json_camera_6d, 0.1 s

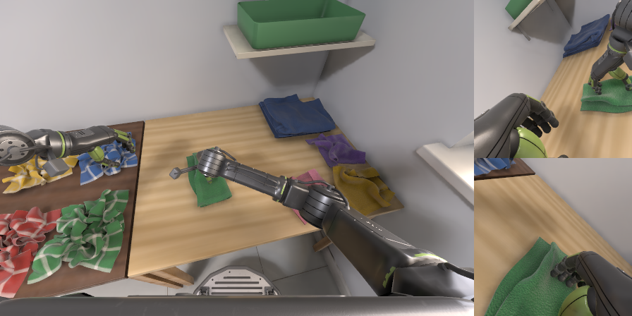R -115 52 705, 0 59 81, -33 -76 55, 72, tips 15 5 125, 21 91 126, 4 93 125, -12 90 122, -28 92 108. L -333 -5 539, 11 47 87, -53 77 -35, 40, tips 15 -19 125, 21 -74 126, 4 -74 125, -13 -74 122, -28 -76 109. Base. Head 0 52. Camera 1393, 0 -62 -79
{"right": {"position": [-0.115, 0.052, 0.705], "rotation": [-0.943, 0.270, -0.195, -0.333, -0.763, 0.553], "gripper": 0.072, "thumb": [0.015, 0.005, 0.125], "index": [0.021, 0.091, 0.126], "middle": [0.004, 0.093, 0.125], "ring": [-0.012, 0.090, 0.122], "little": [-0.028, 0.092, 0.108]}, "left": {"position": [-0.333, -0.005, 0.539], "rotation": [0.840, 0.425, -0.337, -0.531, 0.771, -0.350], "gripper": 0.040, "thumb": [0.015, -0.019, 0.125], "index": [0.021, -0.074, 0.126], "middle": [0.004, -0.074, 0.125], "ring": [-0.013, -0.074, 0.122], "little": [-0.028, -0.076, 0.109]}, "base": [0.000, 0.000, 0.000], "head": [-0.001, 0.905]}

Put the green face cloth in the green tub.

{"right": {"position": [-0.115, 0.054, 0.707], "rotation": [-0.943, 0.270, -0.195, -0.334, -0.763, 0.553], "gripper": 0.065, "thumb": [0.015, 0.008, 0.125], "index": [0.021, 0.088, 0.126], "middle": [0.004, 0.090, 0.125], "ring": [-0.012, 0.087, 0.122], "little": [-0.028, 0.089, 0.109]}, "left": {"position": [-0.333, -0.005, 0.539], "rotation": [0.840, 0.425, -0.339, -0.531, 0.772, -0.350], "gripper": 0.040, "thumb": [0.015, -0.019, 0.125], "index": [0.021, -0.074, 0.125], "middle": [0.004, -0.074, 0.125], "ring": [-0.013, -0.074, 0.122], "little": [-0.028, -0.076, 0.109]}, "base": [0.000, 0.000, 0.000], "head": [-0.001, 0.905]}
